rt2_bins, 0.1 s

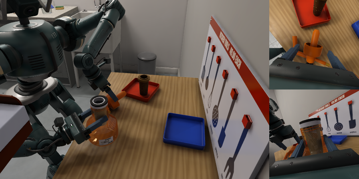R 486 -101 125, 45 86 23, 89 -46 -1, 62. L 406 70 88, 25 38 -89, 87 -48 4, 96. Base. Camera 880 -526 604, -42 72 -55, 87 49 -1

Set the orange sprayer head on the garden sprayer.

0 128 128 128 128 128 128 173 128 129 124 128 128 128 32 128 128 128
